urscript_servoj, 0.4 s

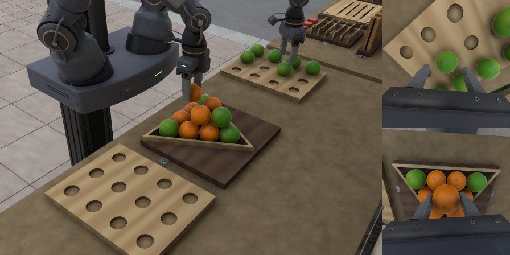R joints -31 39 0 110 -25 45 42, 382 -22 132, 0 -1 -100, -15 99 -1, 56. L joints 22 35 -13 87 -13 48 27, 459 459 96, 0 0 -100, -77 64 0, 70. Torso joints 542. Base. Camera 952 -806 701, -48 66 -58, 79 61 3
servoj([-0.5348, 0.6738, 0.0000, 1.9236, -0.4370, 0.7806, 0.7347]) # right
rq_move(126) # right
servoj([0.3753, 0.6178, -0.2267, 1.5150, -0.2232, 0.8441, 0.4643]) # left
rq_move(94) # left
set_torso([0.542])
set_base([0.000, 0.000, 0.0000])

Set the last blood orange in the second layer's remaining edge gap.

servoj([-0.5329, 0.6829, -0.0024, 1.9279, -0.4402, 0.7634, 0.7363]) # right
rq_move(133) # right
servoj([0.3815, 0.6311, -0.2262, 1.5159, -0.2218, 0.8295, 0.4624]) # left
set_base([0.000, 0.000, -0.0001])
